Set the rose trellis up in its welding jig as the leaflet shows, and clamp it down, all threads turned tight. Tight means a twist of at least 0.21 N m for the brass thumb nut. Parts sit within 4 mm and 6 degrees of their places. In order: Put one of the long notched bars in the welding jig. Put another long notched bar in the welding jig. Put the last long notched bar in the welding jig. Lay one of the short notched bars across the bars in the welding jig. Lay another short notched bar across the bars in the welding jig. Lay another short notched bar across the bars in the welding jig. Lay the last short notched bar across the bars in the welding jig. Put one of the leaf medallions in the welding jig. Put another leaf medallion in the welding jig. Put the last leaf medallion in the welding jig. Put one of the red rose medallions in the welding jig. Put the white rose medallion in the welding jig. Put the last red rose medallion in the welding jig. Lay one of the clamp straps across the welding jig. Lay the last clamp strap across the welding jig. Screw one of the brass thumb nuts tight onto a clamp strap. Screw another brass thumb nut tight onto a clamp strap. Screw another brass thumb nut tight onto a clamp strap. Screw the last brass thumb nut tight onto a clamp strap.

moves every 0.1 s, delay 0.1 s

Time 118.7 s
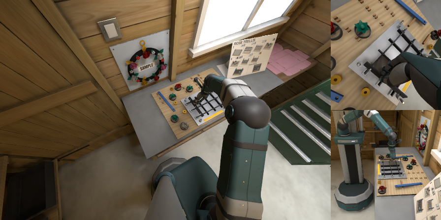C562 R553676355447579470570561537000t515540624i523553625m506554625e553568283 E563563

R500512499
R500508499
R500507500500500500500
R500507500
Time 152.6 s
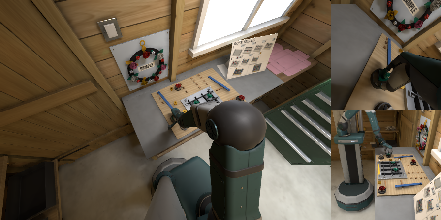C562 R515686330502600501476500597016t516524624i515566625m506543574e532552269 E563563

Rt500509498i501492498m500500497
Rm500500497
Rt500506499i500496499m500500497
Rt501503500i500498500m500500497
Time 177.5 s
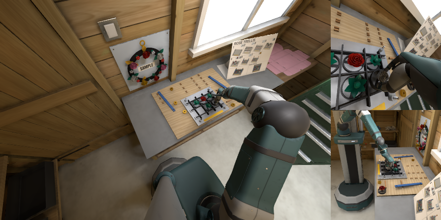C562 R595676363499600490530509595023t514521624i515573625m506545563e568563276 E563563

R499507496506500498500
R499508496508500497500
R499507496506500498500
R499505497504501499500
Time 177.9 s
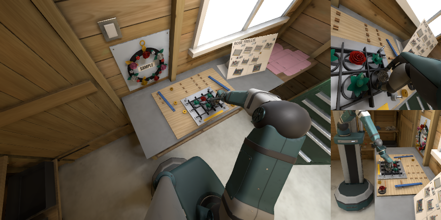C562 R595679362502600499531500595023t514521624i515573625m506545563e568563276 E563563

hold
R500501499
hold
hold
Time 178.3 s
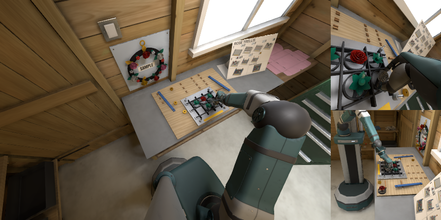C562 R594680361502600502531498595023t514521624i515573625m506545563e568563276 E563563

hold
Rt501508499i501492499
Rt500501500i500499500
Rt500498500i500502500
Rt500496500i500504500
hold
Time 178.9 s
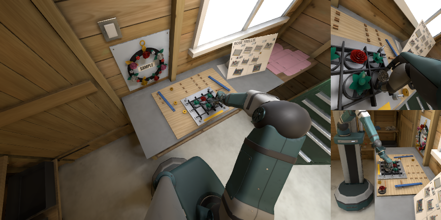C562 R594680361502600501531498595026t514519624i515576625m506545563e568563276 E563563

hold
Ri500500499m500499504
Rt501499500i500499500m500499507
Ri500500501m500498508
Ri500501500m500500506
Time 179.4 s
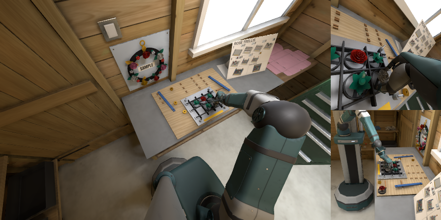C562 R594680361502600502531498595028t514517624i515577625m506544568e568563276 E563563

R501492500m500500504
R504479500m500501503
R516474501500503500500t500498500i500502500
R536482501500506501500
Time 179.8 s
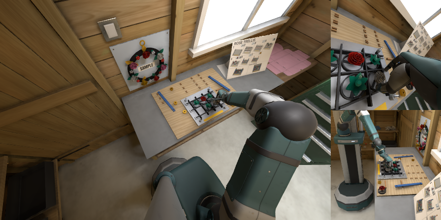C562 R596675361503600502532498595029t515516624i515578625m506544573e567561274 E563563

R552492502499509501500
R559498502499510501500
R559498502500510501500
R558499501500509500500
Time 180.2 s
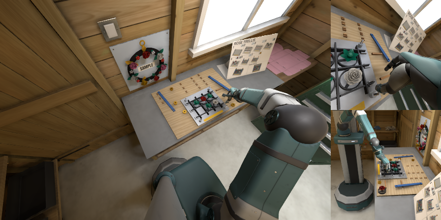C562 R616672362501600500543499590031t515515624i515579625m506544574e574563273 E563563

R552500500500508500500
R542501500500506500500
R527500500500504500500
R513499500
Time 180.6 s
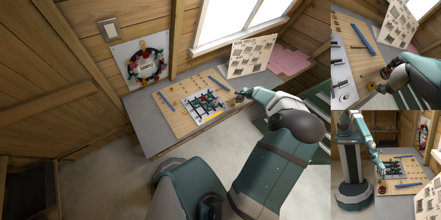C562 R635672363500600500552500585032t515515624i515579625m506544574e583570273 E563563

hold
hold
hold
B504500500
B517500502
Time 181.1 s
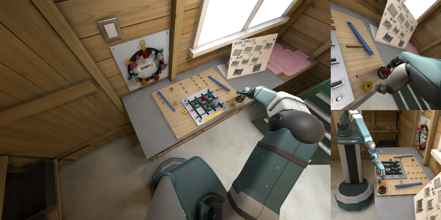C562 R637672363500600500553500585032t515515624i515579625m506544574e584572273 E563563

B533500504
B544500506
B544500506
B534500505
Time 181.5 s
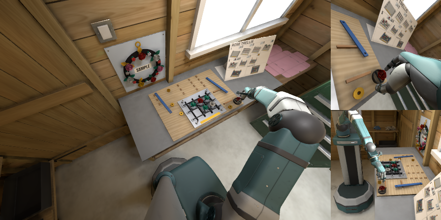C563 R637672362500600500553500585032t515515624i515579625m506544574e584572273 E563563

B518500503
hold
hold
hold
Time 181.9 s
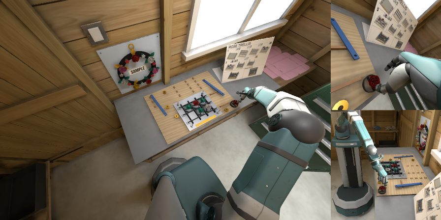C563 R637672363500600500553500585032t515515624i515579625m506544574e584572273 E563563

hold
R499509499
R497518497
R498522498
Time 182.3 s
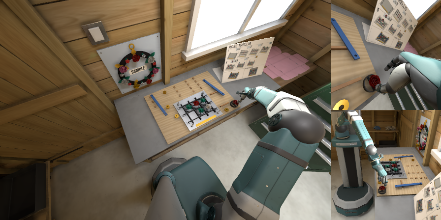C562 R637673363500600500553500585032t515515624i515579625m506544574e585572274 E563563

R499520499
R499517499
R500514499
R500509500
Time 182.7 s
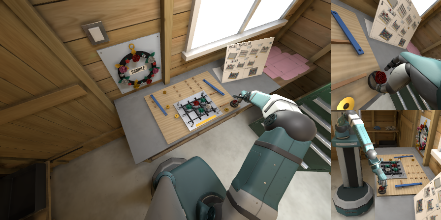C562 R636681362500600500553500585032t515515624i515579625m506544574e586576275 E563563

hold
R500500500
Rt500506500i500495500
hold
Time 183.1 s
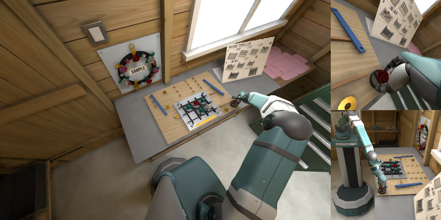C562 R636683362500600500553500585031t515515624i515579625m506544574e586578276 E563563

Ri500495500
Rt500504500i500501500
Rt500501500i500498500
Rt501507499i501492499m500500498
Rt502513498i502486498m500500497
Rt502515497i502485497m500500497
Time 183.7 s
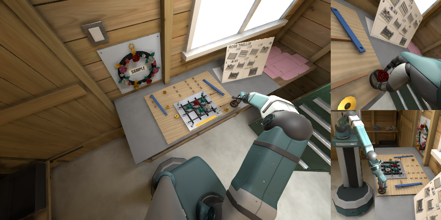C562 R636683362500600500553500585024t515520624i515575625m506544574e586578276 E563563

Rt501516497i501484497m500500497
Ri501484497m500500497
Rm500500497
Rt501516496m500500497
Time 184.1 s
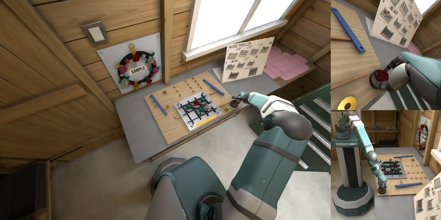C562 R636683362500600500553500585022t515521624i515573625m507544569e586578276 E563563

hold
Rm500500497
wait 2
R500487500m500501497
R499473500
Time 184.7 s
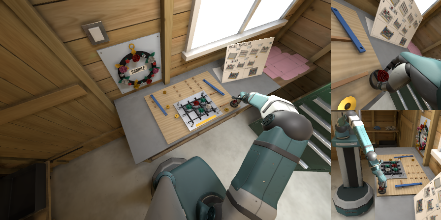C562 R636683362500600500553500585022t515521624i515573625m507544565e586578276 E563563

R495462498500499500500
R488462496
R475469492499497501500
R461480488498496501500
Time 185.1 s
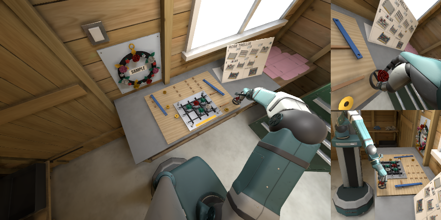C562 R634670361501600500552500585022t515522624i515573625m507545563e583569272 E563563

R452490486498494501500
R449497485498494501500
R447500485498494501500
R447500485498493502500
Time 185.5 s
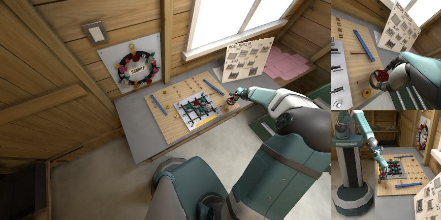C562 R616665356500600498546502589022t515522624i515573625m507545563e575557268 E563563

R447500485498493501500
R447500485498492501500
R446500485498492501500
R446499485498492501500
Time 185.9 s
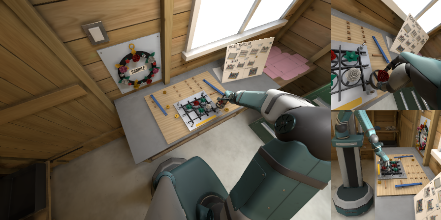C562 R595665349499600496536504593022t515522624i515573625m507545563e566550264 E563563

R446499486498491501500
R446500485498491501500
R446500485498491501500
R446500485498490501500
